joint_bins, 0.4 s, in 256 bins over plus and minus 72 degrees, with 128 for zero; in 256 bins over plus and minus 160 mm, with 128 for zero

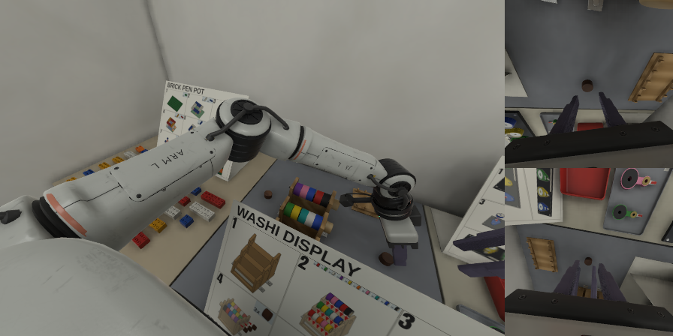R joints 114 58 -116 96 -66 68 121, 503 -263 149, 11 31 -95, -99 2 -11, 46. L joints 96 -6 -114 65 -67 44 167, 517 -178 62, 12 -45 -89, 97 25 0, 50. Torso joints 385. Base. Camera 144 44 514, 67 39 -63, 51 -86 0

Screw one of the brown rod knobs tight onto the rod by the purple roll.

128 128 128 128 128 128 128 91 122 126 125 124 126 124 127 99 128 128 128 128
